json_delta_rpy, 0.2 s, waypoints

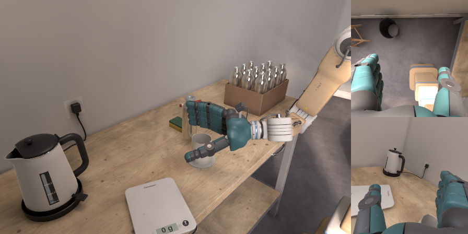R 462 -527 1086, 62 -78 -11, -73 -62 27, 156, tips 0 -96 181, 43 93 184, 14 93 184, -14 93 184, -43 93 184. L 654 242 950, 0 0 -100, 0 -100 0, 156, tips 0 97 180, 43 -93 183, 14 -93 183, -14 -93 183, -43 -93 183. Camera 967 -87 1513, -61 -63 -48, -71 70 -2

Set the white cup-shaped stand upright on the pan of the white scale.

{"right": {"position": {"x": -30.7, "y": 7.0, "z": -16.7}, "rotation": {"roll": 8.1, "pitch": 0.0, "yaw": -10.0}, "thumb": {"thumb_x": 0.0, "thumb_y": 0.1, "thumb_z": 0.1}, "index": {"index_x": 0.0, "index_y": -0.2, "index_z": 0.1}, "middle": {"middle_x": 0.0, "middle_y": -0.2, "middle_z": 0.1}, "ring": {"ring_x": 0.0, "ring_y": -0.2, "ring_z": 0.1}, "little": {"little_x": 0.0, "little_y": -0.2, "little_z": 0.1}}, "left": {"position": {"x": 0.0, "y": 0.1, "z": 0.0}, "rotation": {"roll": -0.1, "pitch": -0.1, "yaw": 0.0}}}
